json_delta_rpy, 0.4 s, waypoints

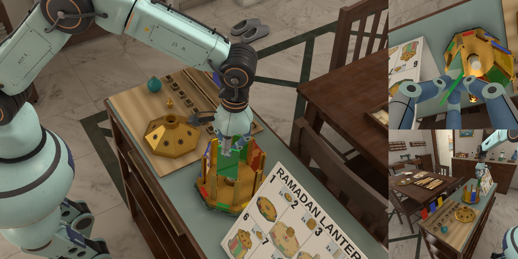R 425 -380 256, -4 -2 -100, 74 67 -4, 1, tips 0 -11 147, 6 4 145, -5 4 146. Base. Camera 29 -915 1052, 33 59 -74, 87 -50 -1

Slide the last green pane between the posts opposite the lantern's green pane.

{"arm": {"position": {"x": -0.1, "y": -0.1, "z": -8.0}, "thumb": {"thumb_x": 0.0, "thumb_y": 13.9, "thumb_z": -7.5}, "index": {"index_x": -13.8, "index_y": -8.9, "index_z": -9.0}, "middle": {"middle_x": 14.0, "middle_y": -8.9, "middle_z": -9.9}}, "base": {"forward": -0.1, "left": -0.2, "turn_left": 0.0}}
